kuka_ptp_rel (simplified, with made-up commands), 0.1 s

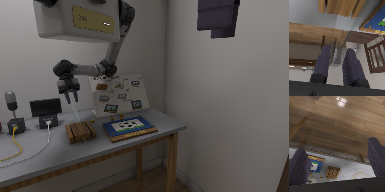R joints 79 37 -76 90 -99 98 -128, 577 -198 444, 0 0 -100, 0 -100 0, 94. L joints -35 16 -90 115 -64 -85 -122, -69 -47 198, 51 -15 -85, 41 91 9, 24. Torso joints 654. Base. Camera 612 -470 398, -51 82 -25, 85 53 0

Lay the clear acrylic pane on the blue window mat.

L: PTP_REL {A1 0.27, A2 0.03, A3 0.25, A4 -0.54, A5 0.32, A6 0.42, A7 0.41}
